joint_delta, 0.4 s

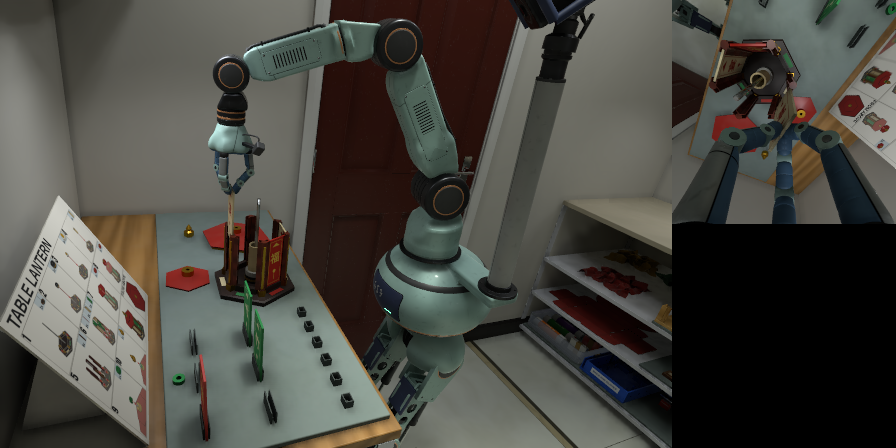R joints 12 19 88 1 68 -12, 497 -103 277, -1 0 -100, 100 -1 -1, 0, tips 0 -10 146, 5 4 145, -6 4 145. Torso joints 310. Base. Camera 664 823 626, -40 -82 -40, -92 38 13

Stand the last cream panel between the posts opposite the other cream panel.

R499532552501416499512t500518490i479487483m520488485 B500500500
